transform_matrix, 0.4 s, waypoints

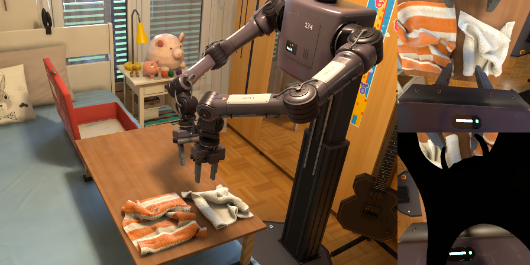R 512 -51 909, 7 37 -93, 100 0 7, 50. L 511 67 914, 7 7 -100, -100 0 -7, 50. Base. Camera 1109 1070 1751, -42 -76 -49, -89 45 6
right matrix: -0.027 0.997 0.066 0.512 0.929 0.000 0.371 -0.051 0.370 0.072 -0.926 0.909; gripper: 0.050
left matrix: 0.008 -0.998 0.067 0.511 -0.997 -0.003 0.073 0.067 -0.073 -0.067 -0.995 0.914; gripper: 0.050
base: 0.000 0.000 0.000

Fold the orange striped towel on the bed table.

right matrix: -0.027 0.997 0.067 0.513 0.929 0.000 0.371 -0.051 0.370 0.072 -0.926 0.871
left matrix: 0.008 -0.998 0.067 0.511 -0.997 -0.003 0.072 0.067 -0.072 -0.067 -0.995 0.876
